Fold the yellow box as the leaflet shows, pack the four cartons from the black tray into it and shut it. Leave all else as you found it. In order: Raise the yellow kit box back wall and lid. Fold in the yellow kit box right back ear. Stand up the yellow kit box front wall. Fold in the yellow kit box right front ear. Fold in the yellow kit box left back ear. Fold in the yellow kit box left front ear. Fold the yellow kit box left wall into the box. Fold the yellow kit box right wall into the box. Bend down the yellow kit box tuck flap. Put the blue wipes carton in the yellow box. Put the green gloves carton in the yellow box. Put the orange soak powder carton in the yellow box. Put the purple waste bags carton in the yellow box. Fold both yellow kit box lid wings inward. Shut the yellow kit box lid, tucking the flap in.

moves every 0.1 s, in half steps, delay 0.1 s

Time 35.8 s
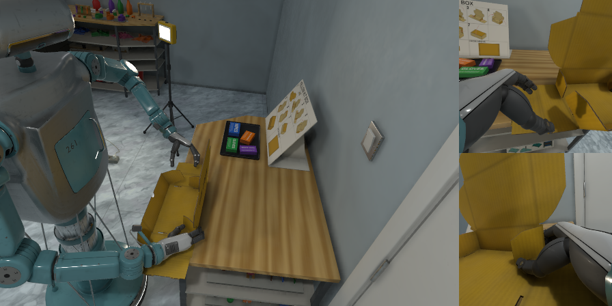C538 R487699397528551581593466489042t532522622i520580625m505578625e383670346 L471689474510568427401502488080t515501624i521406625m504406625e396630552

L462506544478478500500
L452512542489472500500
L446522542496468499500
L442534542500466500500
L450556530500474500500
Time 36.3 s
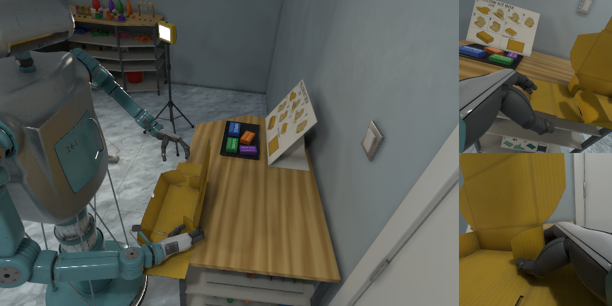C538 R487699397528551581593466489042t532522622i520580625m505578625e383670346 L460692486529557423406500465080t515501624i521406625m504406625e369635548

L469582514500488500500
R499524504 L489572489
L500536470
L505510459
L503502456
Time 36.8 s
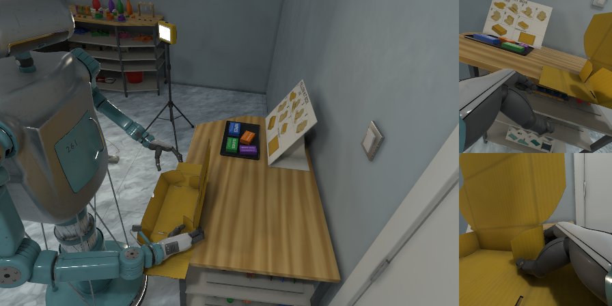C538 R487699397528552581593466489041t532522622i520580625m505578625e383670346 L454705485535557426410500457080t515501624i521406625m504406625e356646535

L504486467503502499500
L504462489504504495500
L506450500503508486500
L506452500500512477500i501500500
L508458495500514470500
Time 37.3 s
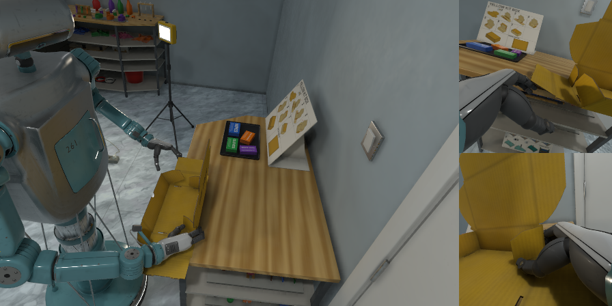C538 R487699397528551581593466489041t532522622i520579625m505578625e383670346 L455698480536556425408508461080t515501624i521405625m504406625e355647534

L508464490500514466500i501501500
L507468488498512465500
L504468482496512466500e488526463
L503468475494512466500
L502470467492512465500i501499500
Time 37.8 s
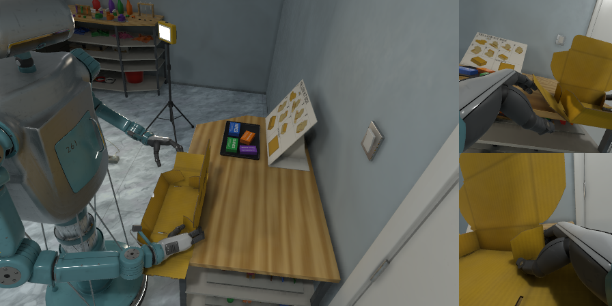C538 R487699397528551581593466489041t532522622i520579625m505578625e383670346 L456687476542543420411535472080t515501624i521407625m504406625e352650528

L499472461489510466500
L498476459489510466500
L500478453490512471500
L503482448492512476500
L503486441494512481500
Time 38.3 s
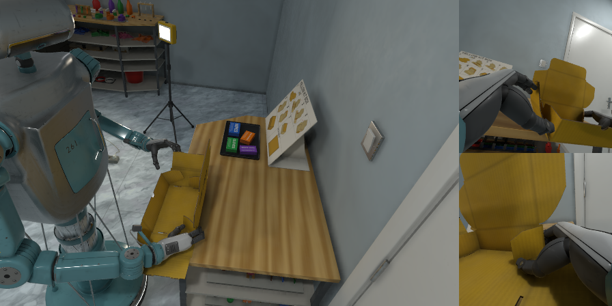C538 R487699397528552581593466489042t532522622i520579625m505578625e383670346 L456680465543522413422558476080t515501624i521406625m504406625e353658516

L503492439495510485500
L513496449498508489500
L528498466505504493500
L538498478513500499500
L539498481521496501500i499500500
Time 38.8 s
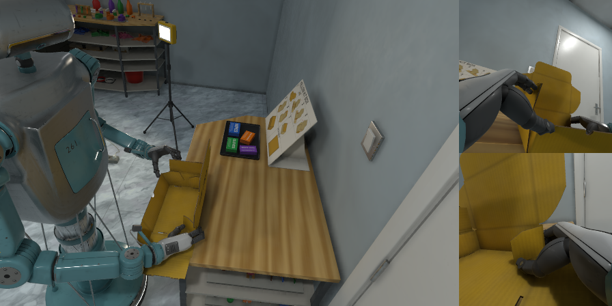C538 R487699397528552581593466489042t532522622i520579625m505578625e383670346 L459677452540517410428567481080t516501624i522406625m504406625e360664510

L529498479527494502500
L516498480533492504500
L505500481537490505500t499499500
L503502482537490503500
L504504482535494503500
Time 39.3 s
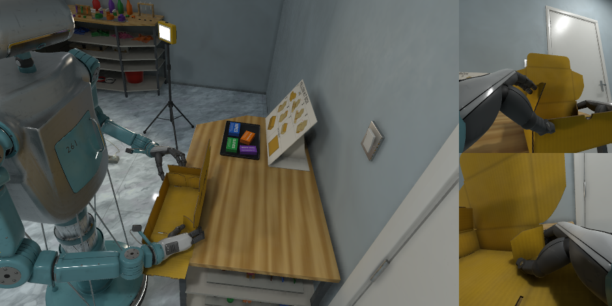C538 R487699397528552581593466489041t532522622i520579625m505578625e383670346 L464677447545542421427568495081t516502624i521406625m504406625e363663515

L506504483535496503500
L506506483537502503500t499498500
L506506485537508505500
L506508489534512506500e605452580
L507512494534514506500e609446568
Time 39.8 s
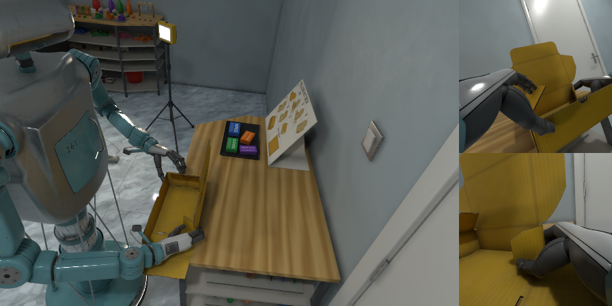C538 R487699397528552581593466489041t532522622i520579625m505578625e383670346 L464679444543566439425564517081t516501624i520406625m504406625e375658529

L508512496534516506500e604446554
L505512498535518509500t498498500i501501499e597446538
L504510501533520508500e588446528
L503510503533520510500t497498501i501501500
L503510503531522509500
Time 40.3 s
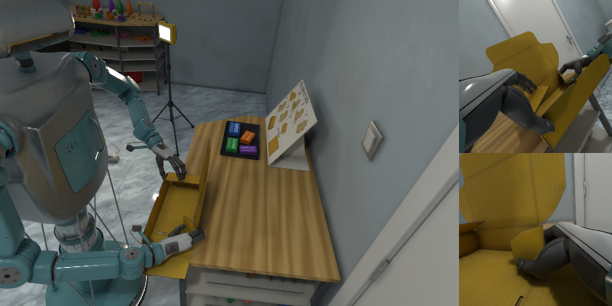C538 R487699397528551581593466489042t532522622i520579625m505578625e383670346 L464682444531584456427550546080t516500624i521406624m504404625e400644541

L502508505529524509500
L504510506528526506500t498499500m500503501
L506510507524530505500
L508508507522532504500t500499500i500504500m500502500
L508506507520532503500t501495501i499505501m501503500
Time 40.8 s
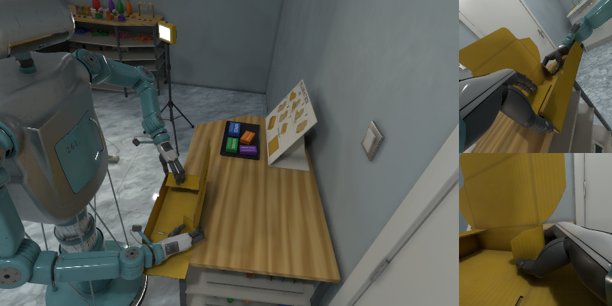C538 R487699397528552581593466489042t532522622i520579625m505578625e383670346 L465684446518595473439532573079t513499625i522406625m504404625e416632544

L506506507514524503500t502502499i500499500
hold
L502504501i500496500
L502504501501500503500i500498500m500504500
hold
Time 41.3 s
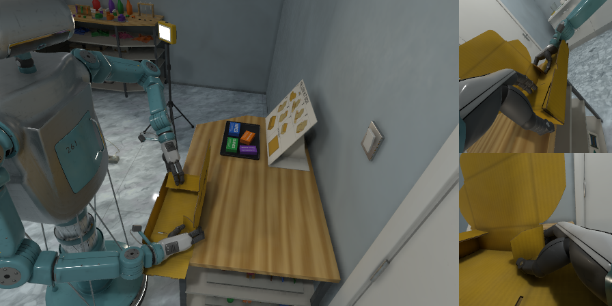C538 R487699397528552581593466489042t532522622i520579625m505578625e383670346 L465684447514597478450526582081t515501624i521405625m504404625e423625543

hold
Lm500504500
Lm500505500
Lt500497501i500501500m500504501
L506502500501508503500t500493500i500505500m500506500
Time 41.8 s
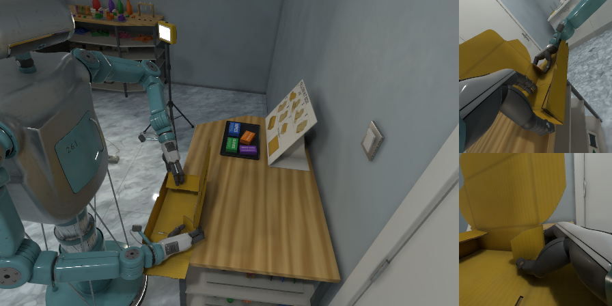C538 R487699397528552581593466489042t532522622i520579625m505578625e383670346 L465685447513597479450525583081t515501624i521405625m504405625e423624543

L513504500505522504500
L518504498507532505500i500505500m500505500
L518504498507534505500t500495500i500505500m500505500e561432474
L520504499507532503500t500494500i500505500m500505500e556436470
L521504501508530501500i500505500m500505500e540462472
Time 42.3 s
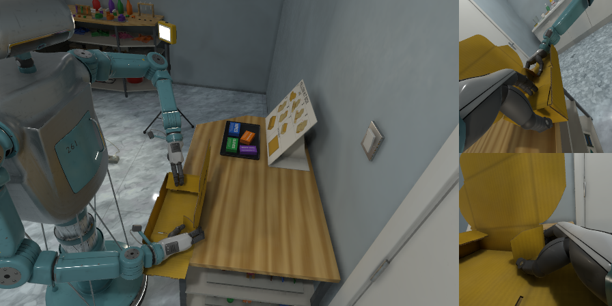C538 R487699397528552581593466489042t532522622i520579625m505578625e383670346 L468685447506598481469520593066t516493624i521413625m504411625e433614540

L520506499506530502500t500495500i500505500m500505500e524496477
L517506496506532502500t500496500i500505500m500505501
L513506494506530502500t500496500i500505500m500505501
L511512493507526503500t500496500i500505500m500505501
L510516495507522503500t500496500i500505500m500499500
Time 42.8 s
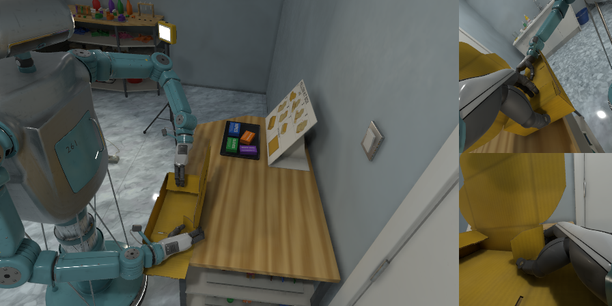C538 R487699397528552581593466489042t532522622i520579625m505578625e383670346 L472686447501599485496515599052t516486624i521420625m504418625e439612534

L510518495508520501500i500505500m500498500
L507520498506514500500t500497500i500499500
L504520500507506498500t500497500
L502520501509502499500t500497500i500498500
L501520503508500501500t500497500i500504500m500502500
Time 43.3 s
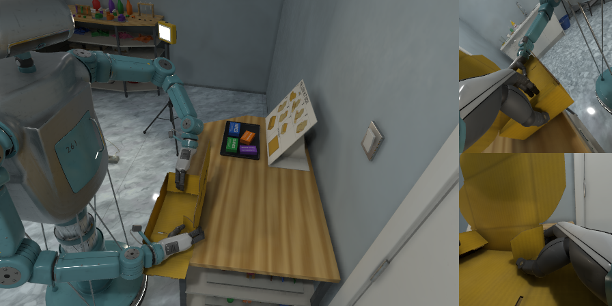C538 R487699397528552581593466489042t532522622i520579625m505578625e383670346 L473690446500600491508509599048t516482624i521422625m504417625e443615529

L502522505506500500500t500496500i500507500
L502522507506500500500m500503500
L501518509506500500500t500495500m500503500
L501512513506500500500t500495499i500504499m500503499
L503508516504500500500i500504499m500503499e501490503
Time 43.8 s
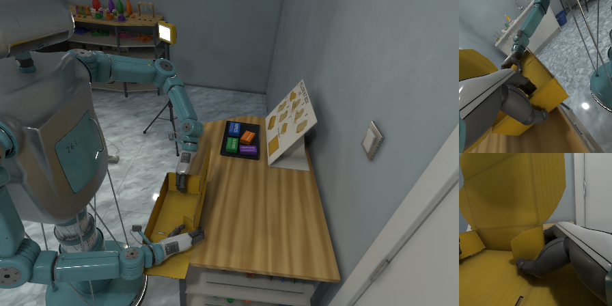C538 R487699397528551581593466489042t532522622i520579625m505578625e383670346 L474694448499600496509504600038t516477624i521427625m504420625e444615527

L503506516504498500500t500497500i500505500m500503500e500490504
L503504510t500498500i500505500
Lt500497499i499506499m500502500
R502502501500500500500 L502502501t500495499i499509499m500503500
Lt500494499m500503500
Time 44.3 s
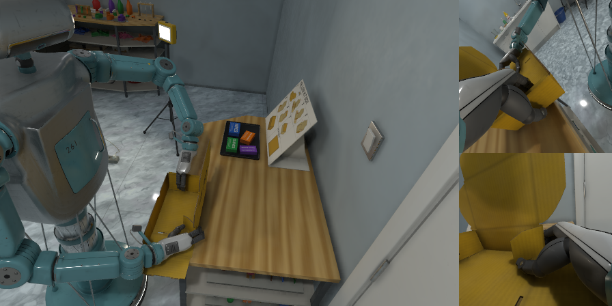C538 R487699397528551581593466489042t531522622i520579625m505578625e383670346 L474694450500600499508501600031t516472623i521427625m504424625e444614527

Ri501498500 Lt500495499i500509498
Lt500494499i500510498m500503500
Lt500494499i500511498m500504500
Lt500493498m500504499
R496518499491500501500 L501502503t500492498i499513497m500504499
